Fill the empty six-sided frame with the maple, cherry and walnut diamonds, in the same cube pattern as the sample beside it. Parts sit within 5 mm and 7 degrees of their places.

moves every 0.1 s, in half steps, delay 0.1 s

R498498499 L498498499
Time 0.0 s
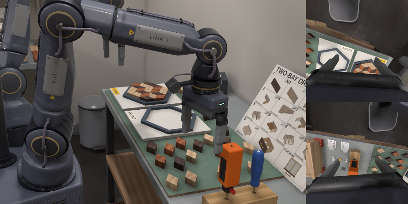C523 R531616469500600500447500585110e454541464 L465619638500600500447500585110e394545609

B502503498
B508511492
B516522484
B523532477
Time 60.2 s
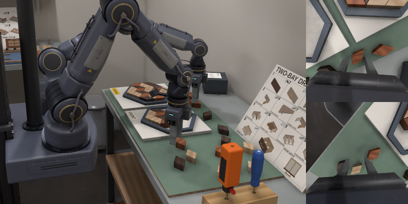C523 R523663556500600500542500591046e477547528 L551669665500600499527500596046e476585664

R508512421500536500500
R507526442500532500500
R503536464498526500500
R500524484498514500500
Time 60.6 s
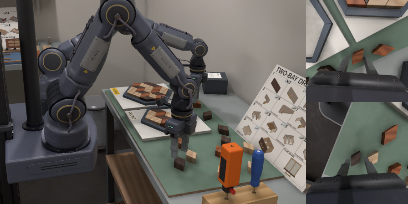C523 R525667541500600500564500577046e477548524 L551669665500600500527500596046e476585664

R499506496
hold
hold
R498506501500500500494
R498514501500502500500e515508498
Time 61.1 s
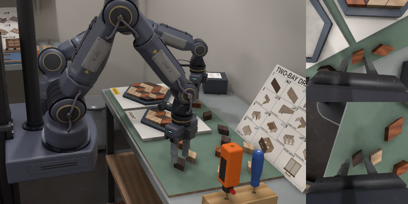C523 R525669539500600500567500574046e479549524 L551669665500600500527500596046e476585664

R498512501500502500494
hold
hold
R498498500500500500494
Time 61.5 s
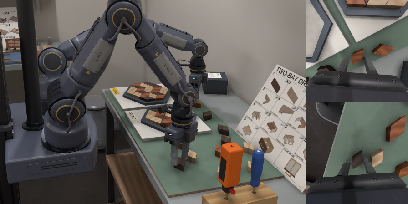C523 R525672539500600500568500574040e481550524 L551669665500600500527500596046e476585664

hold
R498498500500500500494
hold
R498498501500500498494
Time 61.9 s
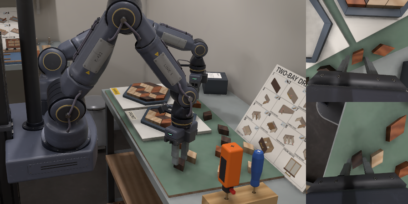C523 R525671539500600500568500574034e481550524 L551669665500600500527500596046e476585664

hold
R498498500500500500494
hold
hold
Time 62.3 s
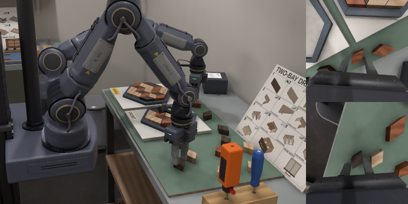C523 R525671539500600500568500574034e480550524 L551669665500600500527500596046e476585664

hold
R500472502500498500500
R498446508500494500504
R495438526500482500500
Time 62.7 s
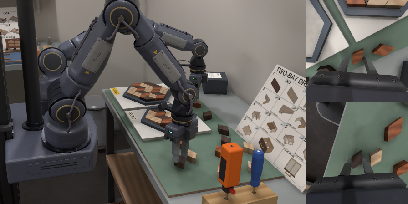C523 R526668540500600500567500574033e479549523 L551669665500600500527500596046e476585664

R492448546500470500500
R492468564500466500500
R493488575500464500500
R493498577500464500500
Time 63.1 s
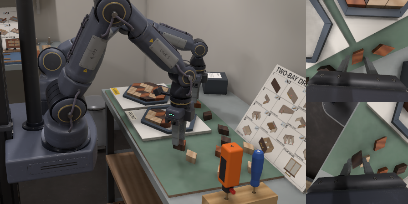C523 R524659551500600500549500587033e473546523 L551669665500600500527500596046e476585664

R490500578500466500500
R491500576500466500500
R493498577502464500500
R493498577502466500500
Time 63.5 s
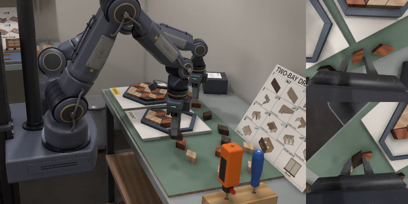C523 R523659568500600500524500597033e478547530 L551669666500600500527500596046e476585664

R490500578500466500500
R490500578500464498500
R491498574502466499500
R492500570502466500500
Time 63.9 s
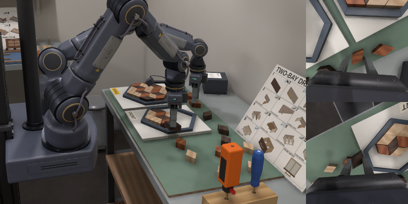C523 R521659585500600500497500600033e482549538 L551669666500600500527500596046e476585664

R493502560500466500500
R494508546500468500500
R496510530500474500500
R497506514
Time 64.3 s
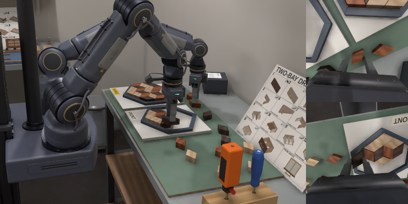C523 R520660597500600500473500596033e486552545 L551669666500600499527500596046e476585664

hold
hold
hold
R498500500500498500500
hold
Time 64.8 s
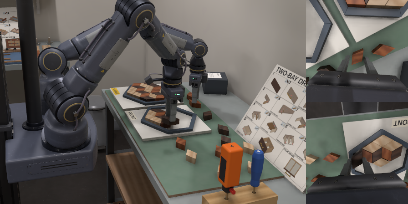C523 R520661598500600500470500595033e487553546 L551669666500600499527500596046e476585664

R500504498 L498502500502500500494
R500512498 L498510500
R498516501 L498512500500500500494
R495514505
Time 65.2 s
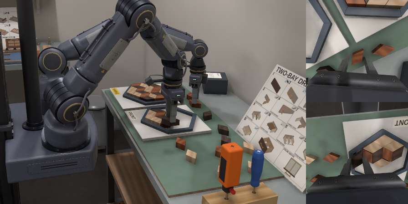C523 R520662598500600500469500595033e488554547 L551670666500600500527500596046e476585664

R495510505 L498500500500500500494
R497514503
R498514501
R496506499 L498498500500500500494
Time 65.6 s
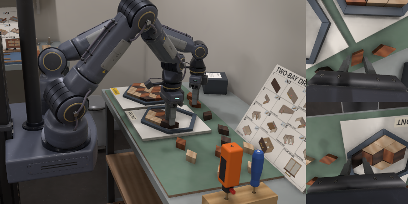C523 R520666599500600500469500595033e489555549 L551671666500600500527500596040e477586664

R494500499
hold
hold
hold
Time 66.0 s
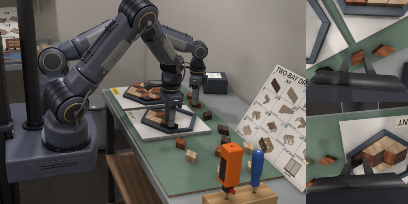C523 R519667599500600500469500595033e489555549 L551671666500600500527500596040e477586664

L498498500500500500494
hold
L496498499500500500494
hold
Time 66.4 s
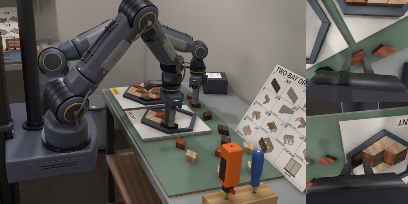C523 R519667599500600500469500595033e489555549 L551671666500600500527500596033e477586664

L498498500
R498500500500500500513
hold
hold
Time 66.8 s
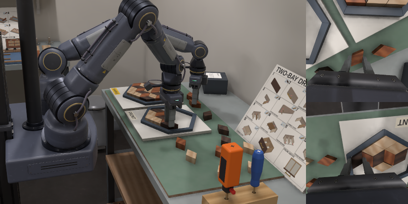C523 R519667599500600500469500595034e490555549 L551671666500600500527500596033e477586664

hold
R499496498 L498494500
R503484488500492498500 L496472499500498500500
R510474476500484498500 L495448497500494500500
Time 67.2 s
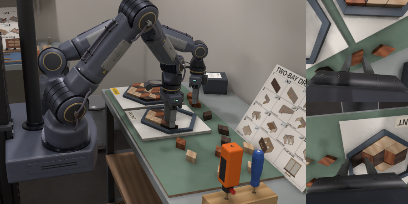C523 R520666599500600500468500595046e490555549 L551670666500600500527500596033e477586664

R524478448500476500500 L486442490500482500500
R538488423500470500500 L477448486500470500500
R543496412500468500500 L468470481500464500500
R544498408500468500500e508510438 L464488480500464500500
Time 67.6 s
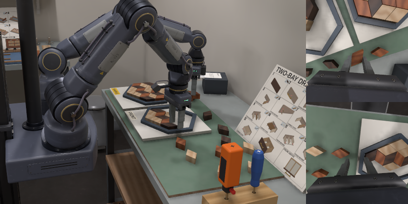C523 R526662586500600500450500587046e489554540 L547659664500600500510500599033e473578663

R546498411500470500500 L462498480500466500500e479472501
R546500409500468500500 L462498480500464500500
R546500409500468500500 L460498477500464502500
R546498409498468500500 L460498477500464502500
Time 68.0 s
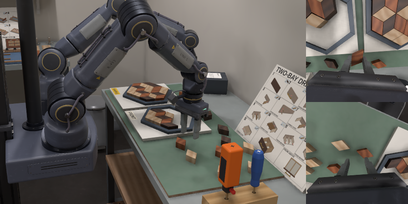C523 R537663566500600501431499572046e489556526 L539659659500600500483500599033e467570662

R547498407498468500500 L460498479500464500500
R544500410500468500500 L462498480500466500500
R546500409500468500500 L462498478500464500500
R545500413500468498500 L462498478500464500500
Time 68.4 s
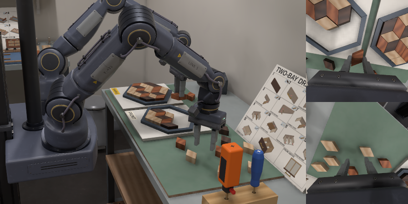C523 R547663546499600500416499554046e490559517 L531659654500600500457500590033e463564660

R542504418499468498500 L460498479500464500500
R535512428498470500500 L462498480500464500500
R526526447500472500500 L462500480500466500500
R517534467500478498500 L462500480500466502500
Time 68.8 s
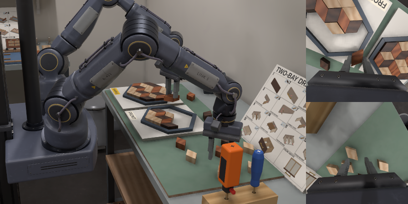C523 R556665528499600500405499533046e492564510 L523659650500600500434500575033e458558656

R508524484499488498500 L462498480500464500500
R501508496498496500500 L460498479500464500500
R498498501 L459498481500464500500
L462498480500464500500
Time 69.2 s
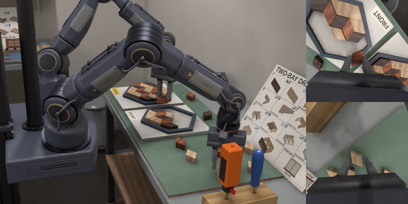C523 R558669525500600500403500525046e495568508 L515659645500600500416500554033e453553653

L466500481500464500500
L469504484500466500500
L476508488500470500500
L483510494500476500500
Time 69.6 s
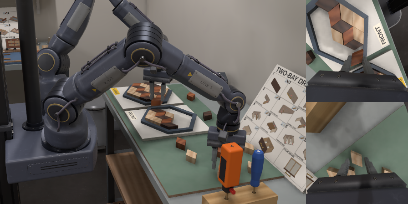C523 R558669525500600500403500525046e495568508 L508660641500600500405500530033e449550649

L490506498500486500500
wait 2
L498498501500500500500
hold
R498502501500500500494 L498504500
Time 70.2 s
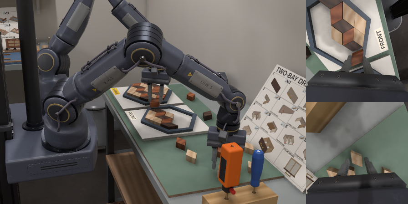C523 R558669525500600500403500525046e495568508 L507661640500600500402500521033e449549647

R498510500 L498514500
R498512500500500498494 L498518500
L499512498
R498498501500500500494 L499510496
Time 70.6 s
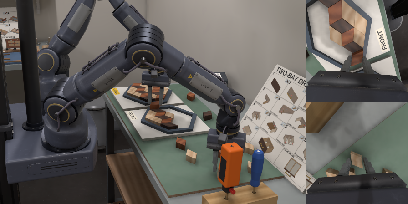C523 R558671525500600500403500525040e495569508 L507664640500600500402500521033e451550647

L499514498
L498514500
L496506501
R498498501500500500494 L494500499
